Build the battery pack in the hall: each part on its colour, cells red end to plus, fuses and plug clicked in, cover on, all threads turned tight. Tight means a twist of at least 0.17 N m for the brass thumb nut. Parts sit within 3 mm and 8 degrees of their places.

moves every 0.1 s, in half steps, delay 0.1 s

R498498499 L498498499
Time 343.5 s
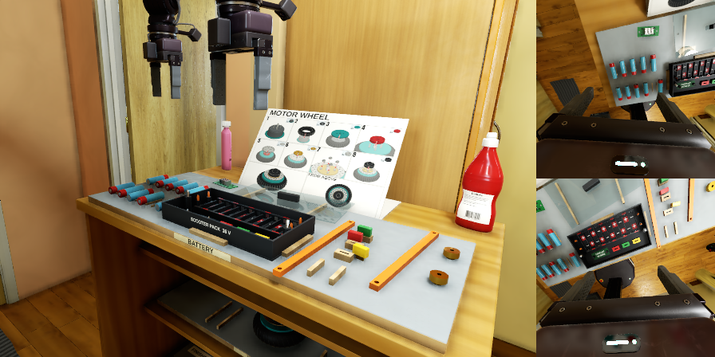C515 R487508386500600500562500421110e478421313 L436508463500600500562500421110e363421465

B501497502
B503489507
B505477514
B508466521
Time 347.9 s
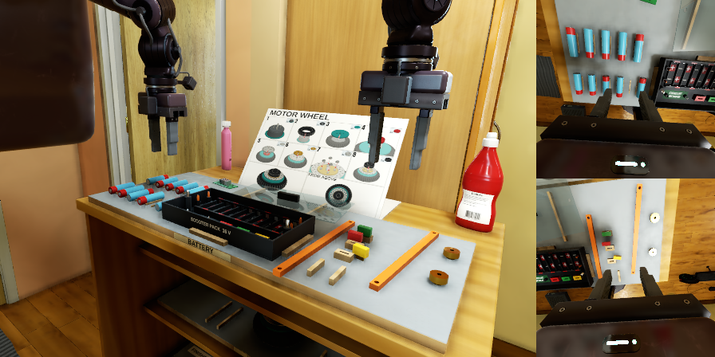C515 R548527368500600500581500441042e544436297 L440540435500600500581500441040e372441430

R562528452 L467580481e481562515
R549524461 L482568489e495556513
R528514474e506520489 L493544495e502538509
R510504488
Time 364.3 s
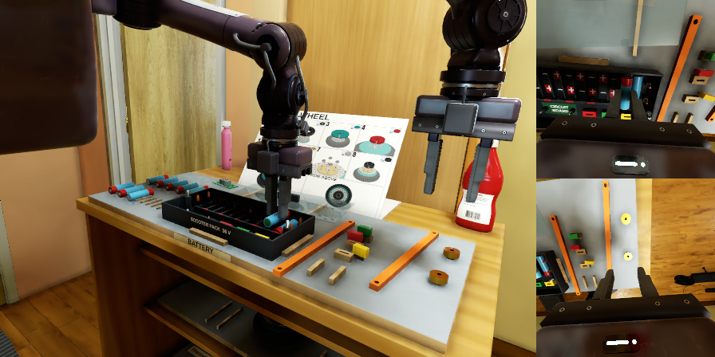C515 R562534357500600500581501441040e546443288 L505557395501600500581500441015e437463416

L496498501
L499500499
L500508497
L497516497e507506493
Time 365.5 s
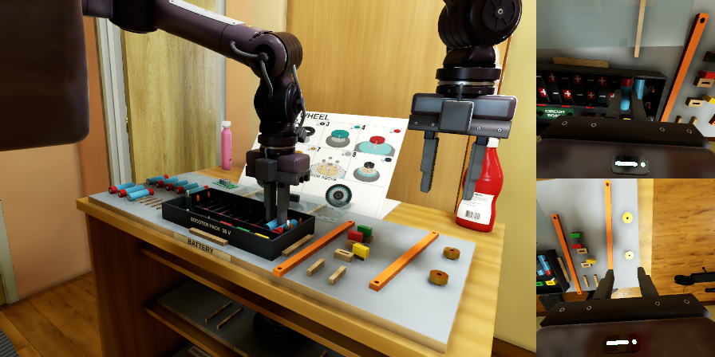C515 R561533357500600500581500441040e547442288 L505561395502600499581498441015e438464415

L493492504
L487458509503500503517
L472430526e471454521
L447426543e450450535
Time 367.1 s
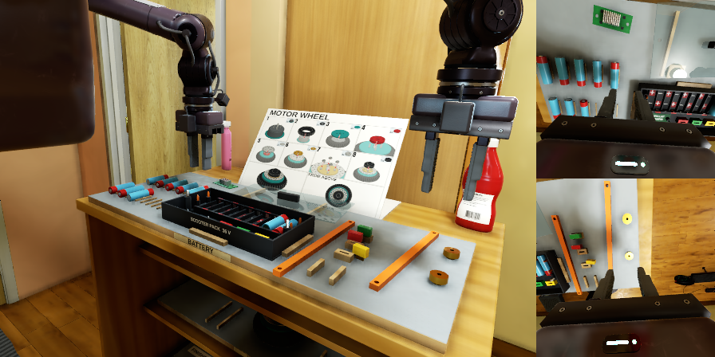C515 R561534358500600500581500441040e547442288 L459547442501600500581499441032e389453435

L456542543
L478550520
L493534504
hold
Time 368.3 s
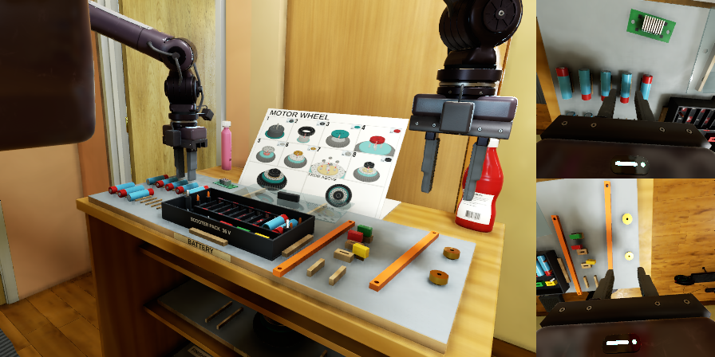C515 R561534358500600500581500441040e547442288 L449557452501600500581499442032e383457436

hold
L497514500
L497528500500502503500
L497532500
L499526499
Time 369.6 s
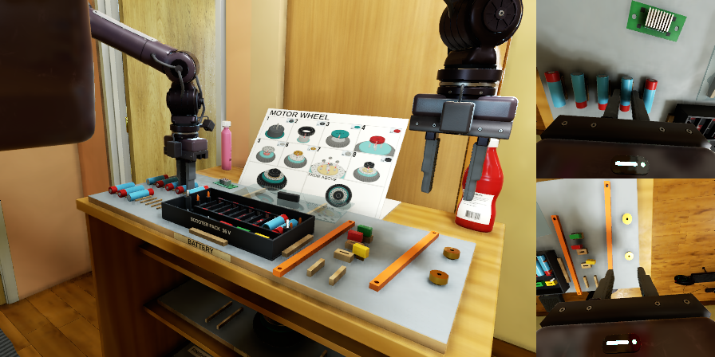C515 R561534358500600500581500441040e547442288 L449564453499600500581500441018e385461436

hold
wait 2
L500466497e503480497
L503432494e496464496
L517416480499500499500e497462494
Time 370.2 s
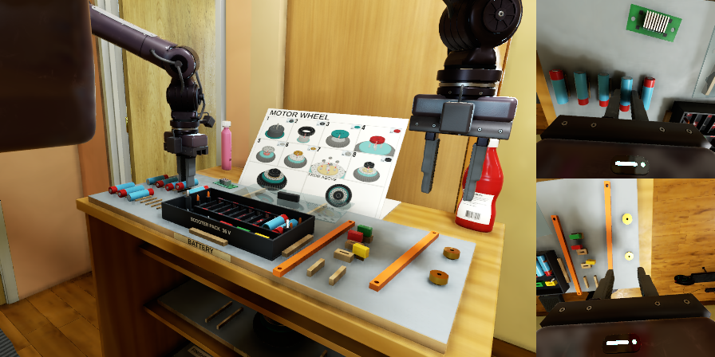C515 R561534358500600500581500441040e547443288 L450559453500600500581500441017e385459436

L533420459497500497500
L549444441496500496500
L563472429495500494500
L570492423493500493500e552502498
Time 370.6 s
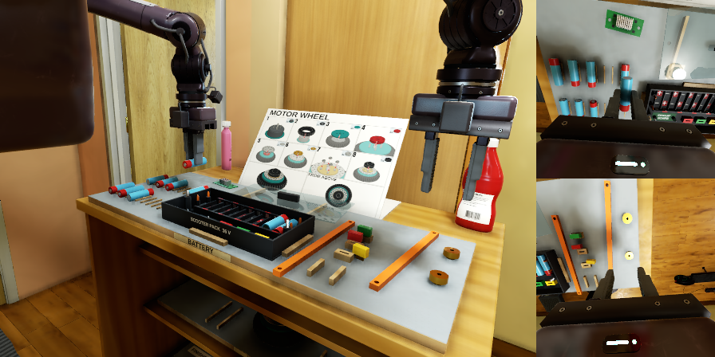C515 R561533358500600500581500441040e547443287 L458545443502600498581497441017e386452435

L572498421495500491500e554504497
L570498423495500491500e555510495
L570498423495500491500e558510493
L567498422495500494500e563508489
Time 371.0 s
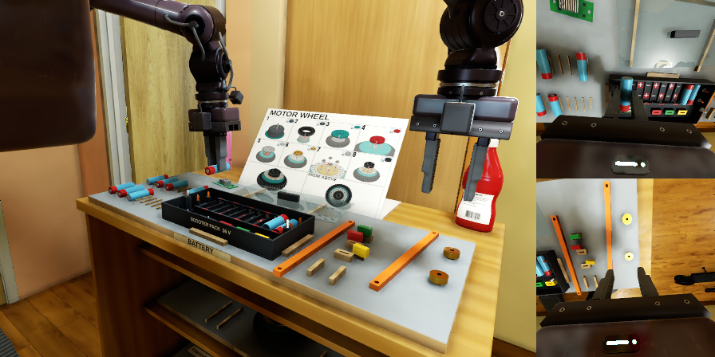C515 R561534358500600500581500441040e547442288 L475545426508599494580490441017e396453434

L567498422495500494500e561512487
L570500423495500491500e563514483
L569504424495500491500e563516480
L560524432496500493500e562526479
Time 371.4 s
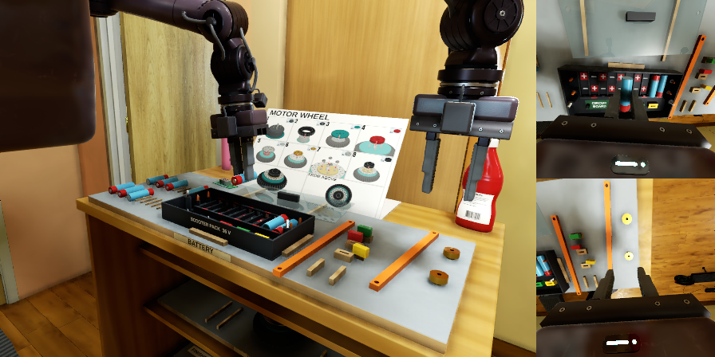C515 R561534358500600500581500441040e547442288 L491545409513599490580484442017e410455431

L551546443496500493500e555536480
L530556465
L509556486
L499534499
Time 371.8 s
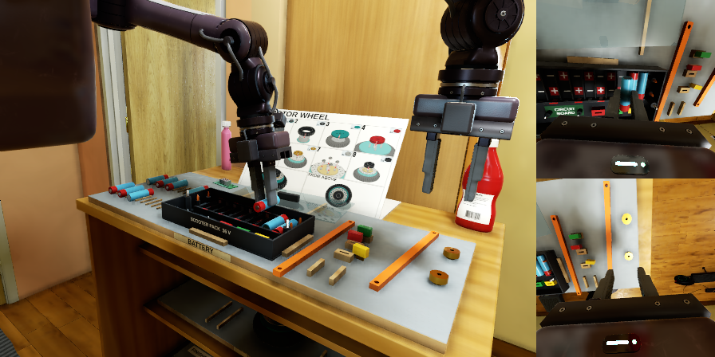C515 R562534358500600500581500441040e547442288 L501555398516598488579480442017e421462428

hold
hold
hold
L497510500
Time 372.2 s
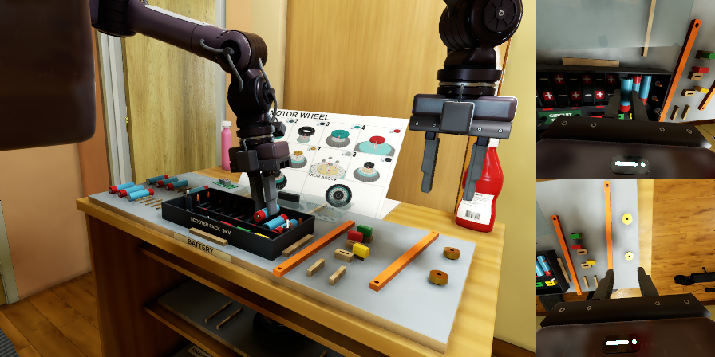C515 R561533358500600500581500441040e547442288 L500558398516598488579479442017e422465427

L497520500500500500510
L496516501499498499506
hold
hold
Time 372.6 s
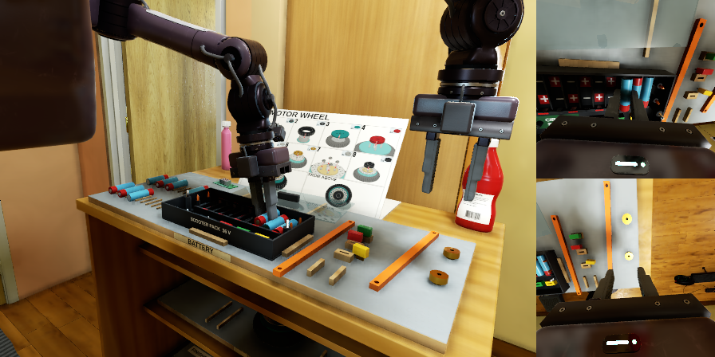C515 R561534358500600500581500441040e547442288 L501561398517598487579479443020e422466427

L499500499501500504500
L499488499513500520500
L497476500525500534487
L499478499520500525500e565470449
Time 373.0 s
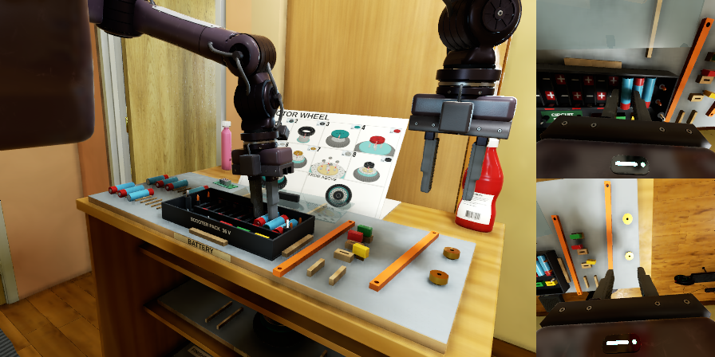C515 R561534358500600500581500441040e547442288 L500559399507600494581490442016e426465425

hold
hold
L493500504
L497508503
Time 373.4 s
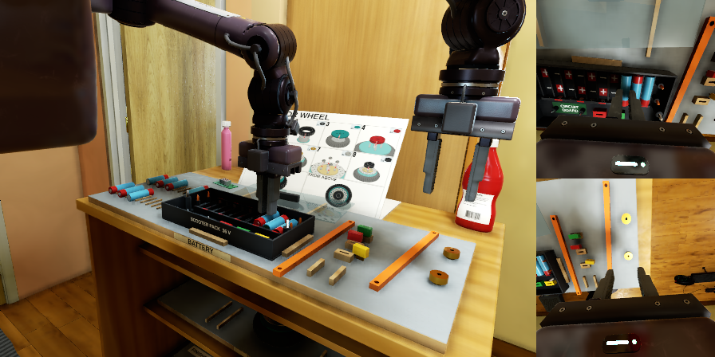C515 R561533357500600500581500441040e547442288 L500557398500600500581500442010e434461419

L499516499
L499518496
L497522497
L496526498
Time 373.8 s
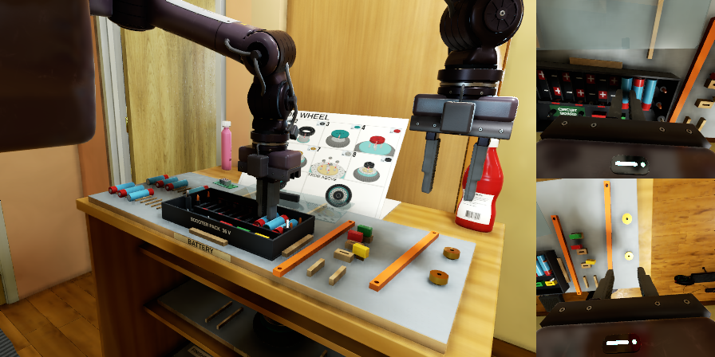C515 R561534357500600500581500441040e546442288 L501560399500600500581500442010e435463418

L496530498
hold
L496528498
hold
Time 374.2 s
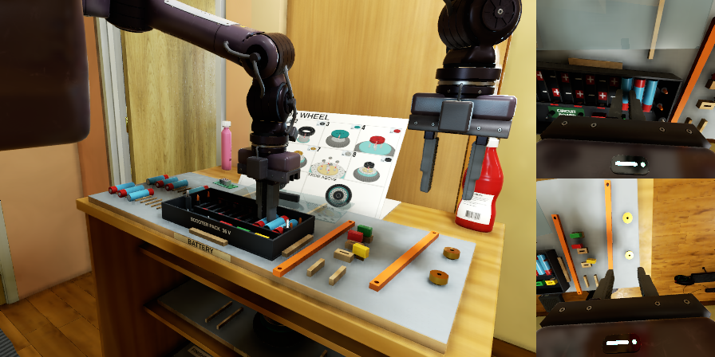C515 R561533357500600500581500441040e547442288 L501561399500600500581500442010e435464418

hold
L494496500
L490462507
L475432523e471456518
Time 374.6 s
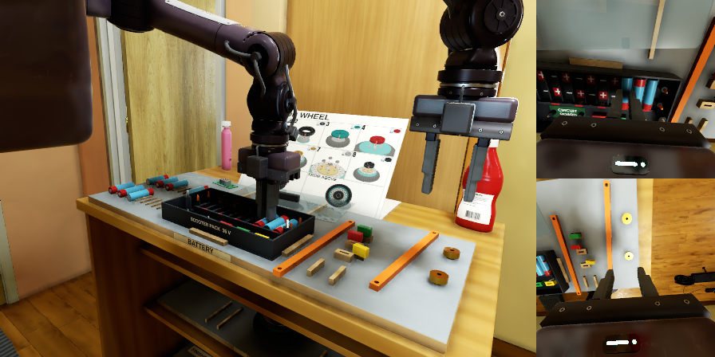C515 R562534358500600500581500441040e547443288 L500560399499600500581500442010e435464418

L454426539501500499522e453452529
L438450557e440468535
L432478570e433482537
L431494576e435492532
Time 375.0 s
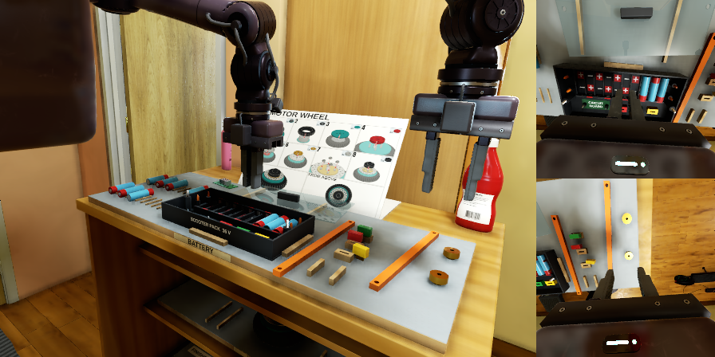C515 R561533357500600500581500441040e547442288 L491547409500600500581500442013e424455425

L433498578e432496529
L431500576e435496524
L429500573500502500500e434494520
L429498573
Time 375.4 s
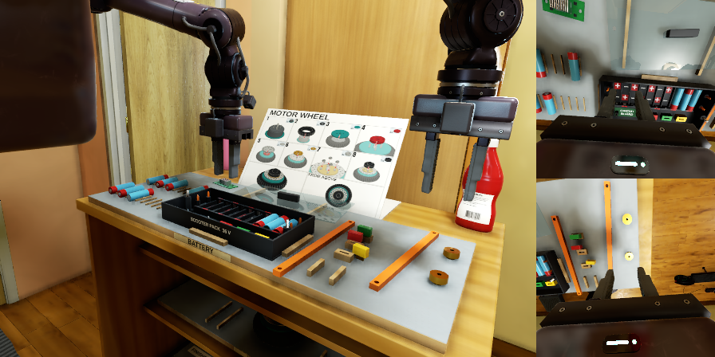C515 R561534358500600500581500441040e546442288 L476547427500600500581500442032e408453432

L429500573
L432514573
L440528565
L460544542
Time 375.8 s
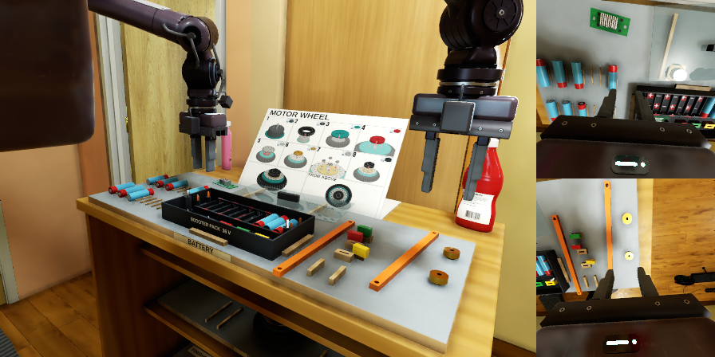C515 R561533358500600500581500441040e547442287 L461549443500600500581500441032e393453435

L481548518e506520503
L496532504
hold
L497498497
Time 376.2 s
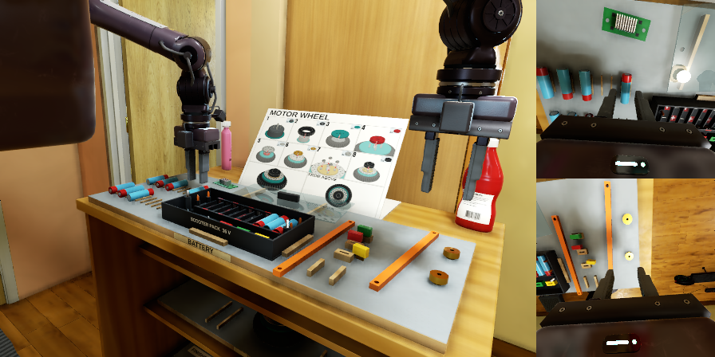C515 R561534358500600500581500441040e547442288 L458557447500600500581500441032e390457436

hold
hold
hold
L499514499
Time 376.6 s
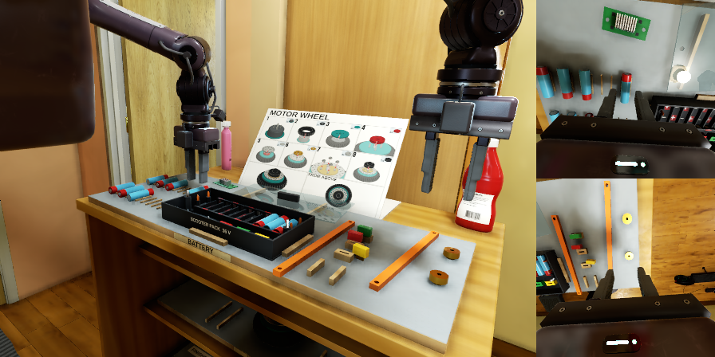C515 R561533358500600500581500441040e547442288 L457557447500600500581500441032e390457436

L499530499499498501500
L497532500
L497526500
L496514498
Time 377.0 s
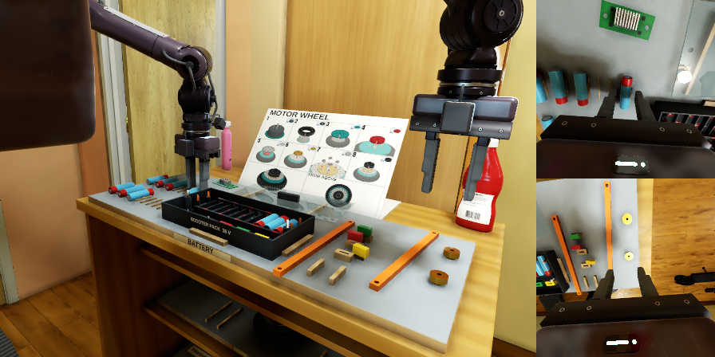C515 R561534358500600500581500441040e547442288 L458563447499600499581500442032e392460436

L496504498
hold
L499500499501500499468
hold
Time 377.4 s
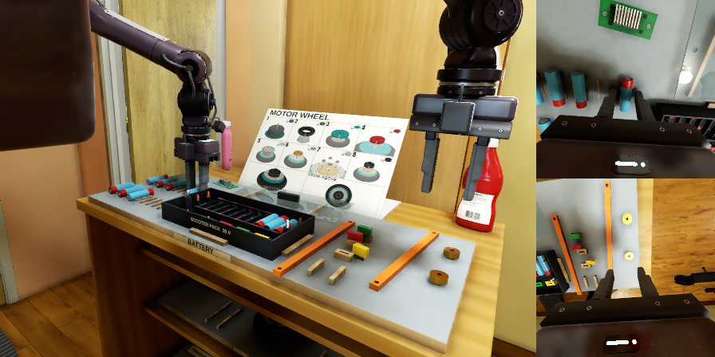C515 R561533358500600500581500441040e547442288 L457564447500600500581500442032e392461436

hold
hold
hold
hold
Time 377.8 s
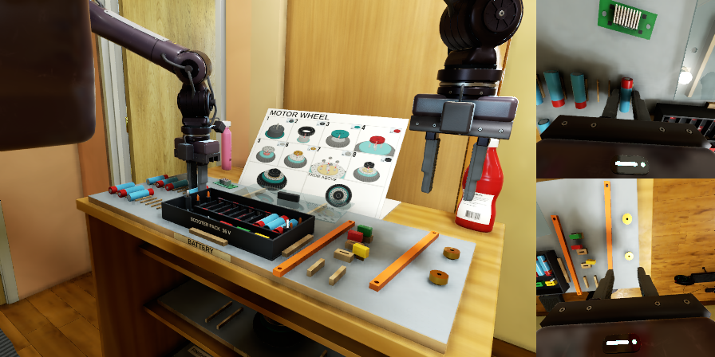C515 R561534358500600500581500441040e547442288 L458564447500600500581500442018e392461436

hold
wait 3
L499466499
L500432494e496466496
L512418481499500499500e500462494
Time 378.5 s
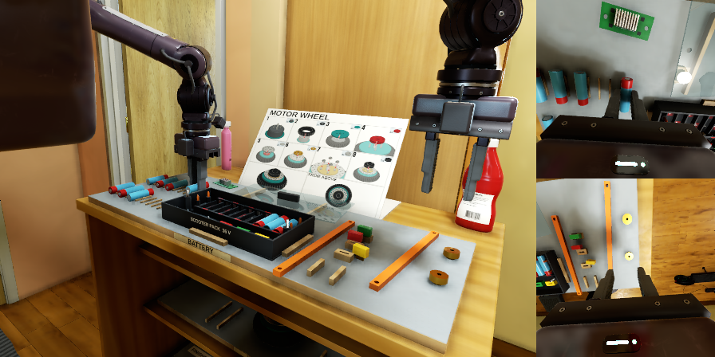C515 R561534358500600500581500441040e547442288 L458559447500600500581500442017e391460436

L526422463496500496500e510468493
L545444445495500494500e524480494
L557470432495500494500e538494495
L563488424493500493500e547506495
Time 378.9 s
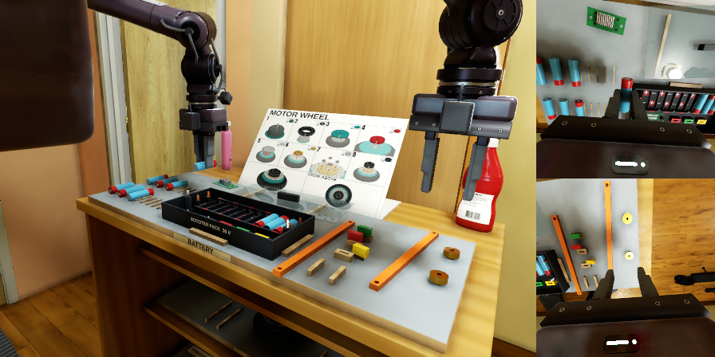C515 R561533358500600500581500441040e547442288 L466545438504600497581496442017e392452435

L566496421492500491500e547510495
L563498421493500490500e550510492
L562498422495500491500
L562500422495500491500
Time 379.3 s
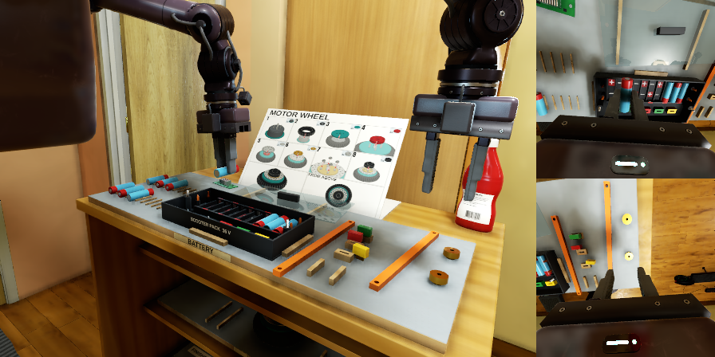C515 R561534358500600500581500441040e547442288 L480544420509599493581488442017e402453434

L563506424493500490500
L555526433495500491500e550526487
L544548444495500494500e549532485
L524558467496500496500e532536490
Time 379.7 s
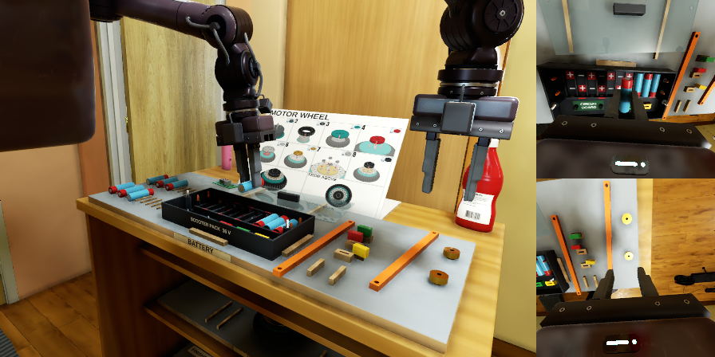C515 R561534358500600500581500441040e547442288 L494549405515598488580481443017e413458431

L508552488
L499530499
L497508500
hold
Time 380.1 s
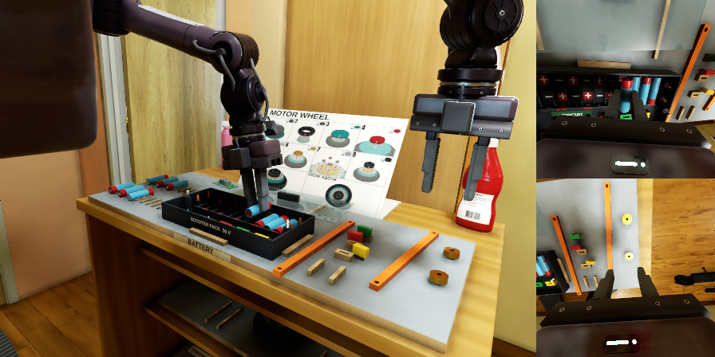C515 R561533358500600500581500441040e546443287 L497558402516598487580479443017e417464429

hold
hold
hold
L494510500501500499500
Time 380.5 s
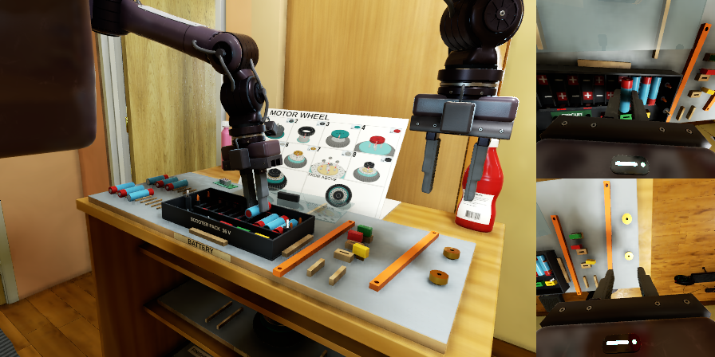C515 R561534358500600500581500441040e546443287 L497558402516598487580479443017e418464429

L494520500501500499510
L494514500501500499506
hold
hold
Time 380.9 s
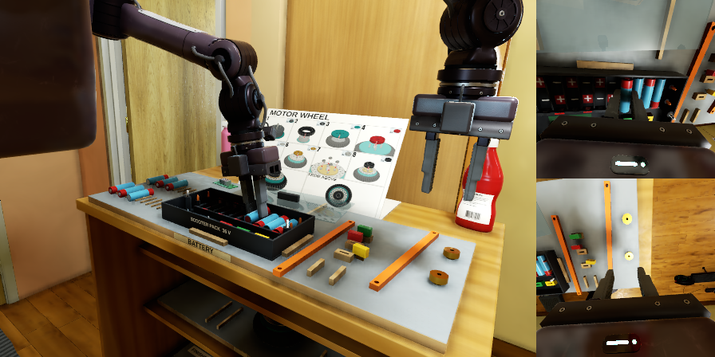C515 R561534358500600500581500441040e546443287 L496561402517598488579479443017e417466430

hold
hold
L497498500503500503500
L497486500513500518500
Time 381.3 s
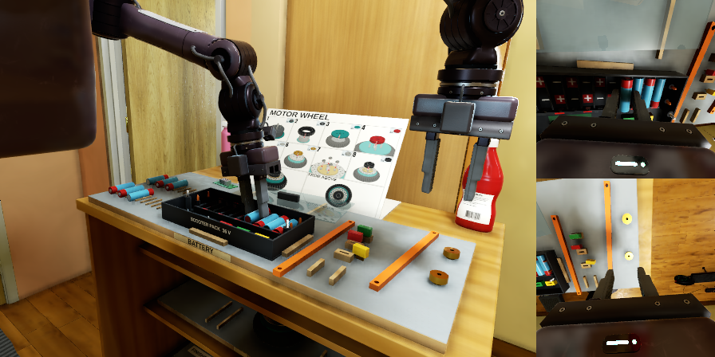C515 R561534358500600500581500441040e546443287 L496561402517598488580480443023e417466430

L497474500524500532487
L499478499517500525500
L497492497507500510500
hold
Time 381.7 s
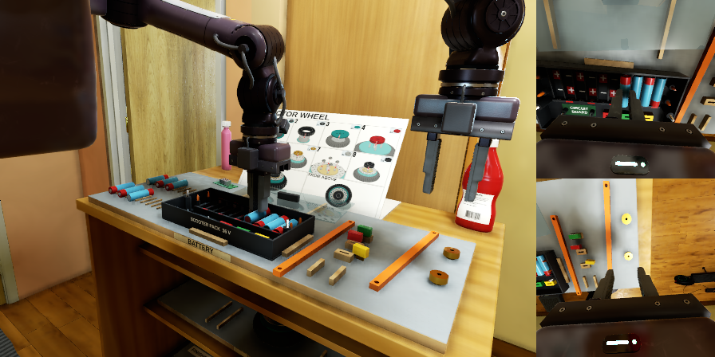C515 R562534357500600500581500441040e546443287 L496557402500600500581500442010e429461422

hold
L496508501
L499516499
L500520497
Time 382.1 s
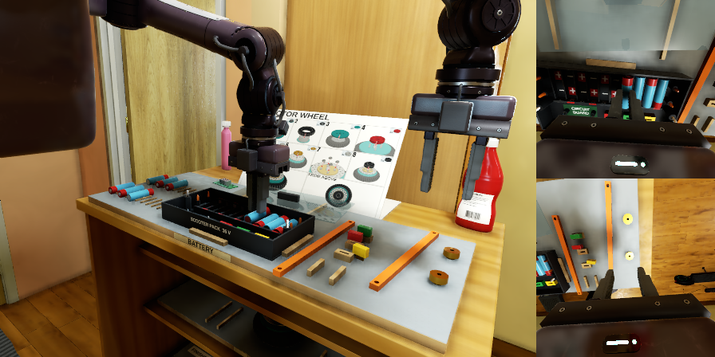C515 R561533358500600500581500441040e546443288 L496559402500600500581500442010e430462422

L499522499
L497524500
L494526500e506510497
L494528500
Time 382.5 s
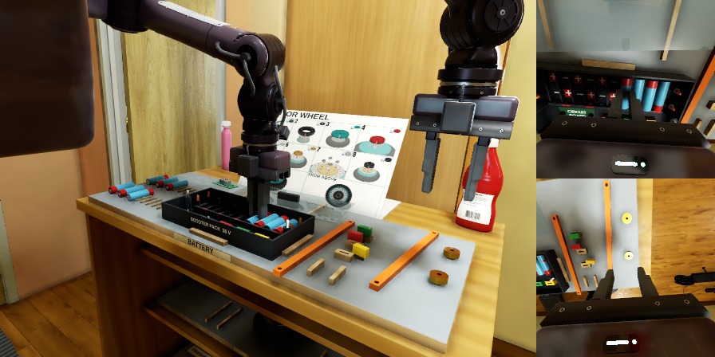C515 R561533357500600500581500441040e546443288 L496561402500600500581500442010e431463422

hold
hold
hold
L493492501
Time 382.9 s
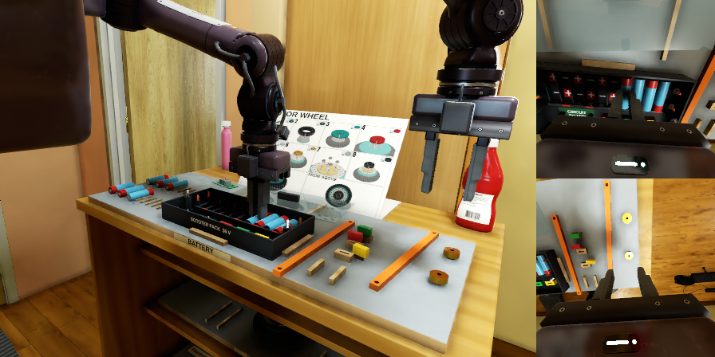C515 R561534357500600500581500441040e547443288 L496561402500600500581500442010e431463421

L488460508500500500522
L472432526
L451426542e444452527
L434450558e435466530
